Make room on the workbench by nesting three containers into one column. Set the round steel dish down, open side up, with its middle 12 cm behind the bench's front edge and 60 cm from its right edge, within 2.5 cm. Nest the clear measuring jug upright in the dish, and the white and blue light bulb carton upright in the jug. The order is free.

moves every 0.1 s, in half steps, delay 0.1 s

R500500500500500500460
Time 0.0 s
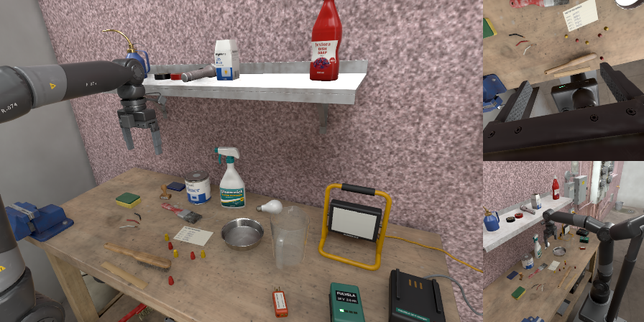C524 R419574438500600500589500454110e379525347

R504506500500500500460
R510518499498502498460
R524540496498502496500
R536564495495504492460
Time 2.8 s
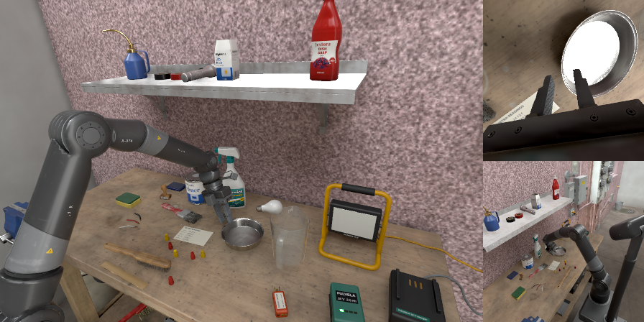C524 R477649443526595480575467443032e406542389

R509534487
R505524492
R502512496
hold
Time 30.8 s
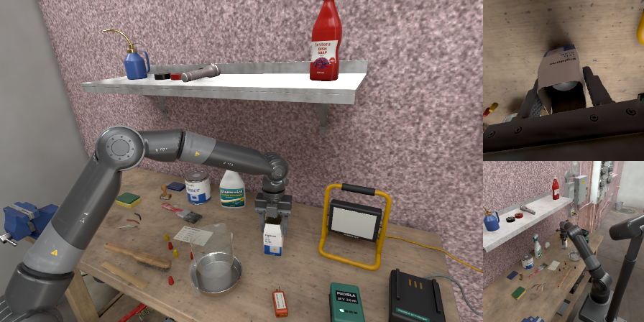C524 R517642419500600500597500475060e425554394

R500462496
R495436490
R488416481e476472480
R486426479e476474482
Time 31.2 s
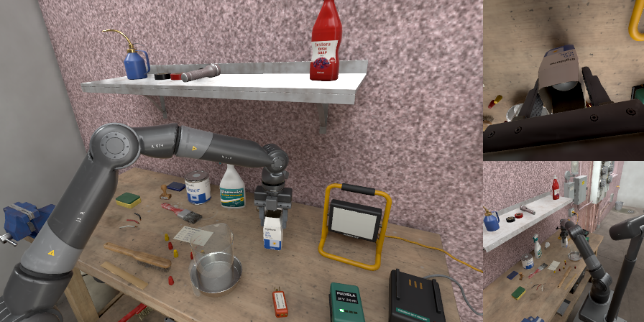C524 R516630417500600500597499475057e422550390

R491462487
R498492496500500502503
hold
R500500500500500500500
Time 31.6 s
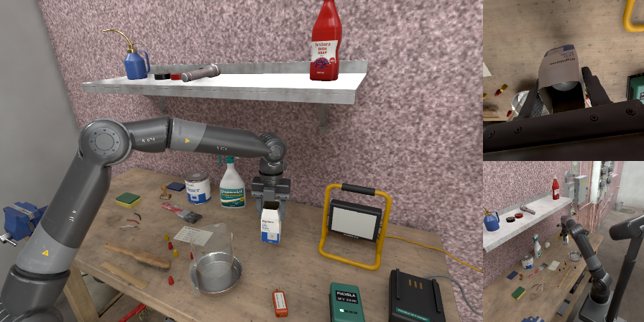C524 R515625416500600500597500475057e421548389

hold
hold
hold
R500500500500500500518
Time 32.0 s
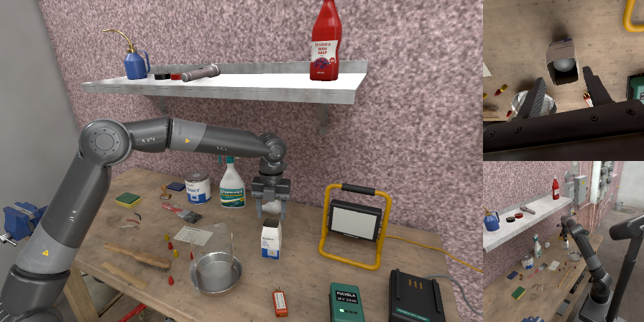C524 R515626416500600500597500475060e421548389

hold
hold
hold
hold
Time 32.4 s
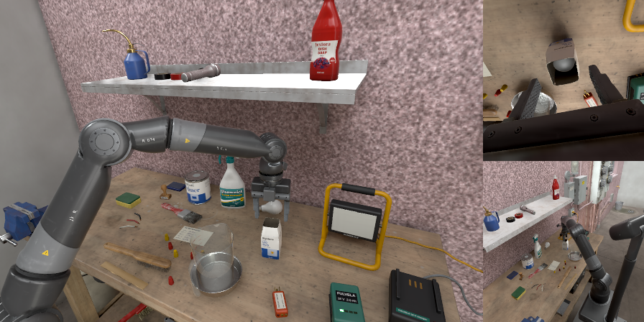C524 R515626416500600500597500475078e421548389

R500506500
R500516500500502500500
R500532502500504500500
R500546502500506500500
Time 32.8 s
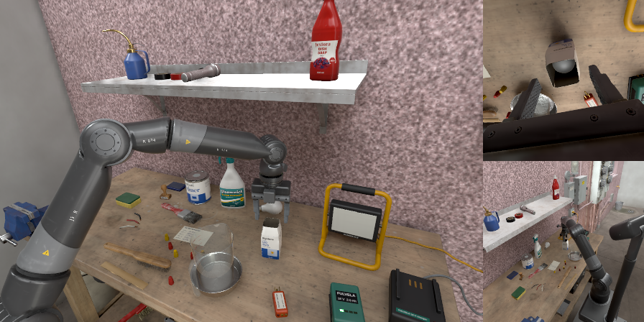C524 R515628416500600500597500474078e421548389

R500556502
R500556500
R500548500
R502534500
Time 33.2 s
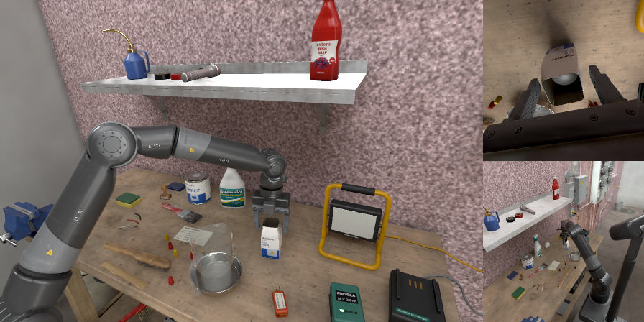C524 R515640416500600500596500472078e423551392

R502518500
R500508498
hold
R500498500500500500481
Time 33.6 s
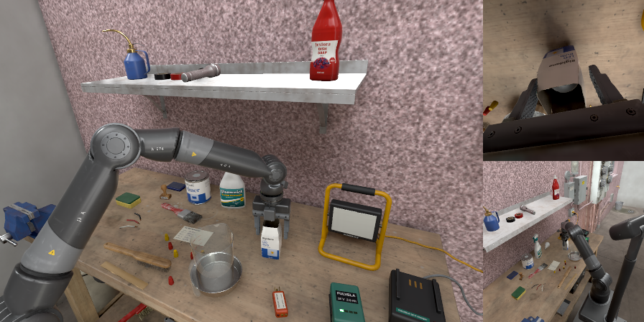C524 R515643416500600500596500472078e424552392

hold
hold
hold
hold
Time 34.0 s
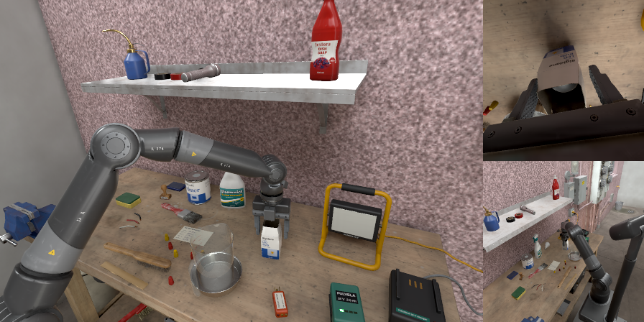C524 R515642416500600500596500472074e424552392

hold
hold
hold
hold
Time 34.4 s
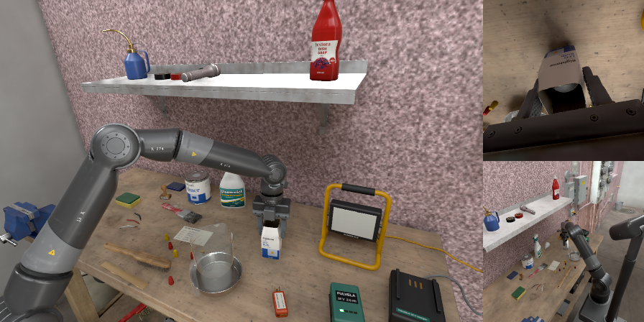C524 R515642416500600500596500472059e424552392

R500500500500500500497
R500500500500500500496
R500500500500500500508
hold
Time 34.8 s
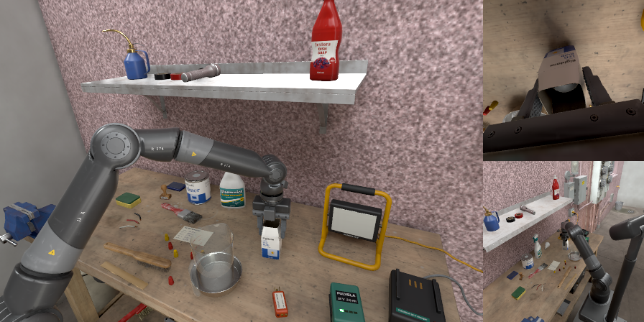C524 R515642416500600500596500472059e424552392

hold
hold
hold
hold
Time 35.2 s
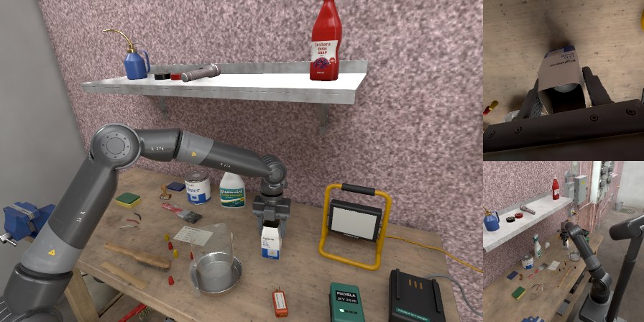C524 R515642416500600500596500472059e424552392

R500488500
R498470498
R498442494
R495420488
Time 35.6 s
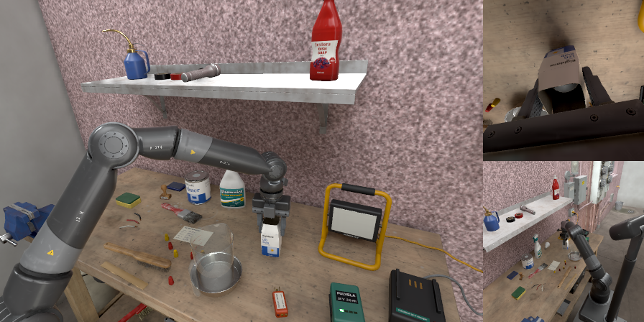C524 R515637416500600500596500472059e422550391

R490404477e474470476
R483398463
R478398458
R474402454
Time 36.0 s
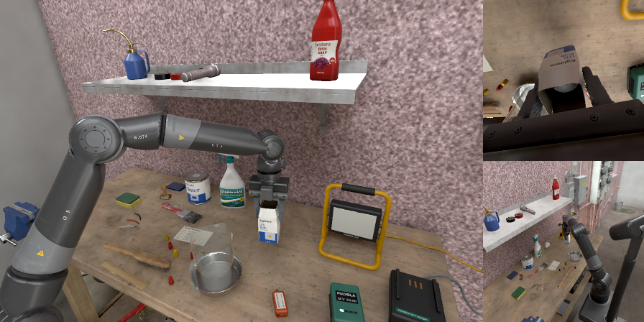C524 R512617409500600500596500472059e416543384

R462408453
R448418452
R430434452
R414454455
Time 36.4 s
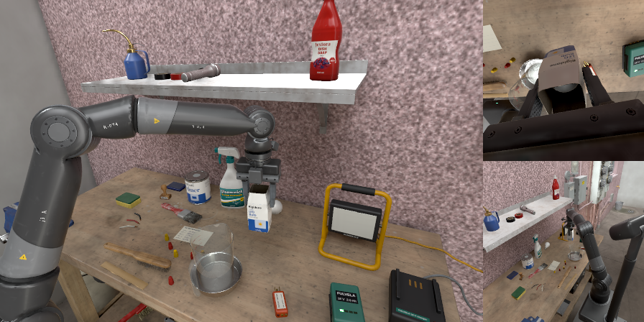C524 R502600400500600500596500472059e406534373

R400474460
R397490465
R401498470
R411502473
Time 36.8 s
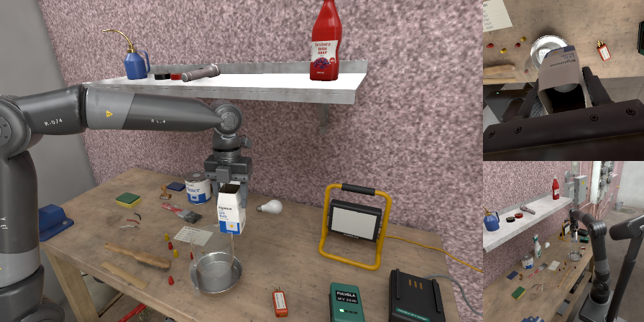C524 R482597392500600500596500472059e390526354

R434502481
R457502488
R482500496
hold
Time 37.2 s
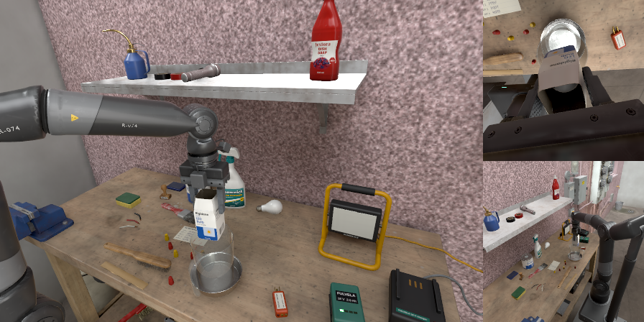C524 R472598389500600500596500472059e384525343

hold
hold
R500510500
R500526500
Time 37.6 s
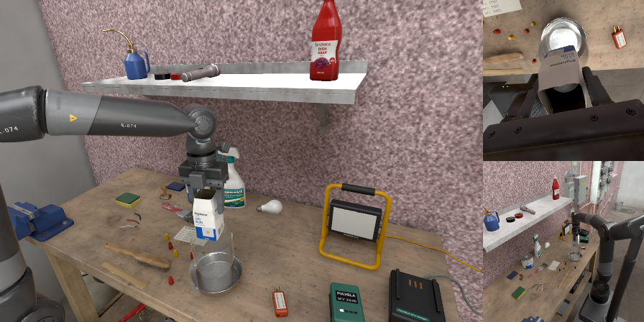C524 R472599389500600500596501472059e384525344

R500550500
R500570500
R500582502
R500586502
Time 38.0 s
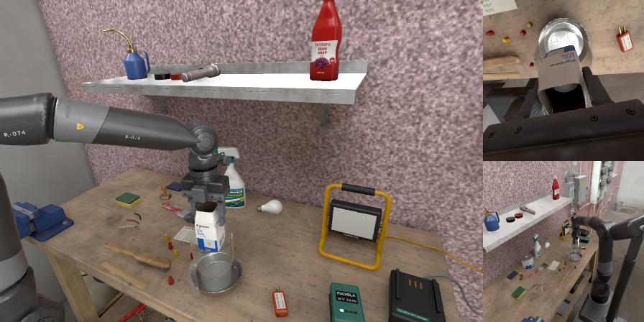C524 R472612389499600500596501472059e386525347

R500584500
R500580500
R500570500
R500562500
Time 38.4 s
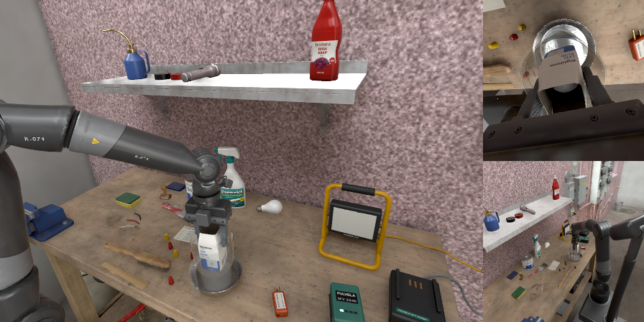C524 R472628389499600500596501472059e389526354

R500550500
R500542500
R500530500
R500520500
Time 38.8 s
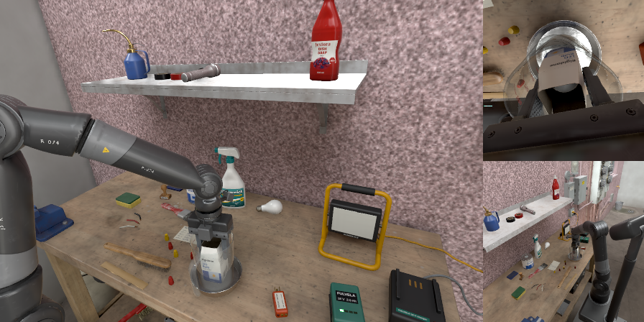C524 R472637389500600500596500472059e391527357

R500508500
hold
hold
R500500500500500500510
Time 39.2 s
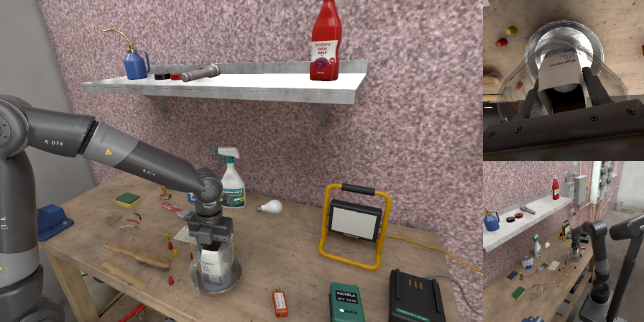C524 R472638389500600500596500472059e392527359

R500500500500500500509
hold
hold
hold
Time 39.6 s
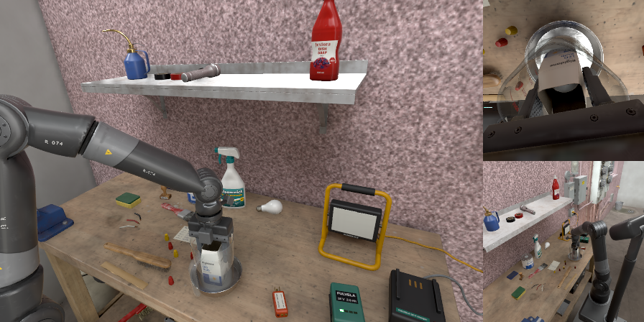C524 R472638389500600500596500472059e392527359

hold
hold
hold
R500492500
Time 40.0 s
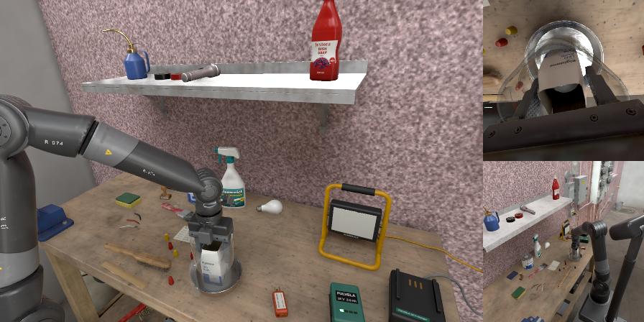C524 R472638389500600500596500472068e392527359

R500480500
R500460500
R500438500
R500418500500500500540
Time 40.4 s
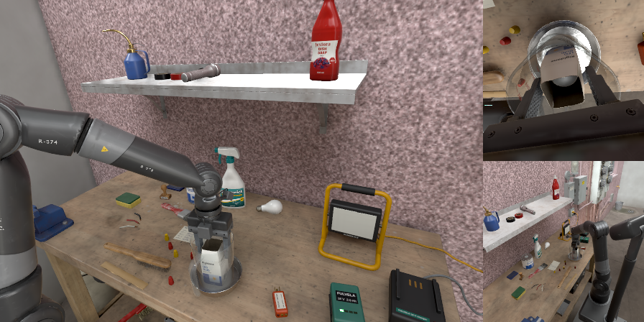C524 R472633389500600500596500472068e391527357

R500408500500500500540
R500408500500500500540
R500408498500500500538
R498422500
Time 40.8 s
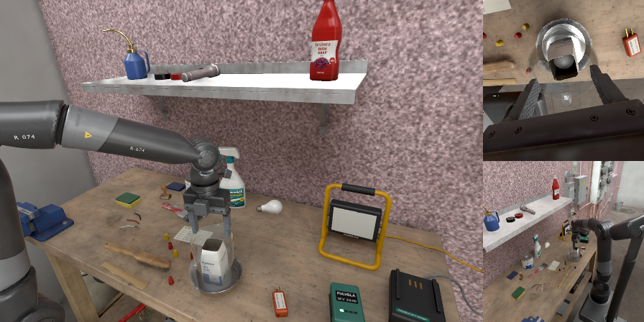C524 R472612389500600500596500472090e386525347

R500444500
R500470500
hold
hold
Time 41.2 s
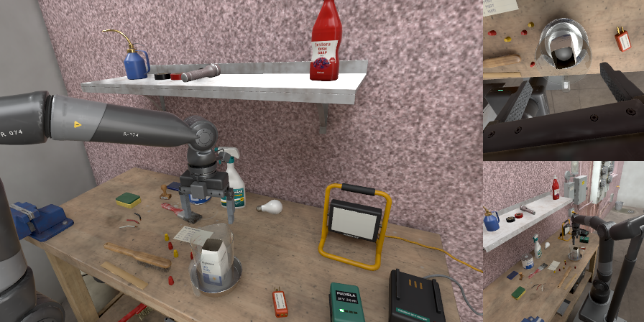C524 R472605389500600500596500472110e385525345

hold
hold
hold
hold
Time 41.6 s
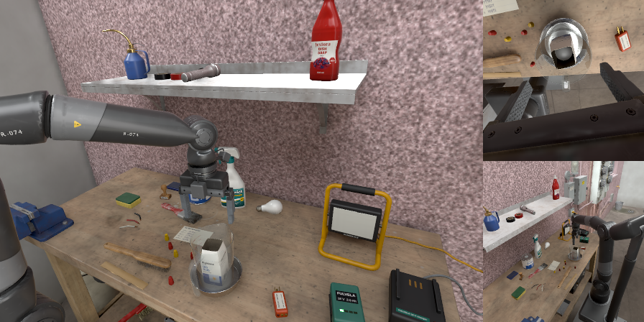C524 R472605389500600500596500472110e385525345

hold
R500498500
hold
hold
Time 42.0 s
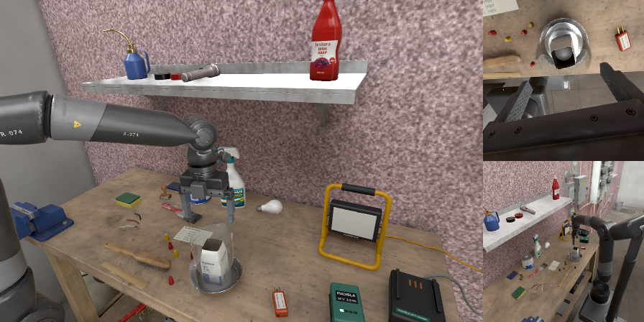C524 R472604389500600500596500472110e385525345

hold
hold
hold
hold
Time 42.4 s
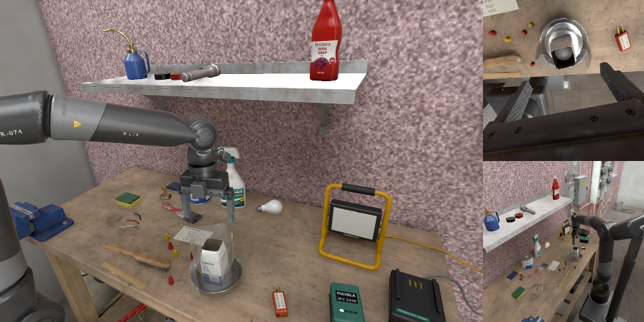C524 R472604389500600500596500472110e385525345

hold
hold
hold
hold
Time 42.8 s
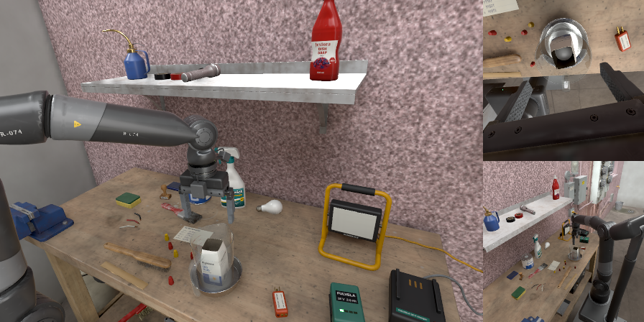C524 R472604389500600500596500472110e385525345

done
